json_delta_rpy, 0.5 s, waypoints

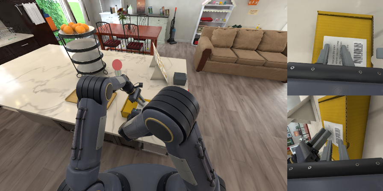R 452 29 111, 83 -19 -53, -51 12 -85, 14. L 549 4 93, -11 -57 -82, -97 23 -3, 28. Base. Head 0 46. Camera 53 1 682, 70 0 -72, 0 -100 0

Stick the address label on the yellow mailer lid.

{"right": {"position": {"x": -39.6, "y": -33.5, "z": 45.9}, "rotation": {"roll": 1.3, "pitch": 5.5, "yaw": 0.0}}, "left": {"position": {"x": -19.5, "y": 29.6, "z": -0.6}, "rotation": {"roll": 0.3, "pitch": -0.3, "yaw": 0.0}}, "base": {"forward": 0.1, "left": 0.1, "turn_left": 0.0}, "head": {"pan": -0.1, "tilt": 0.0}}
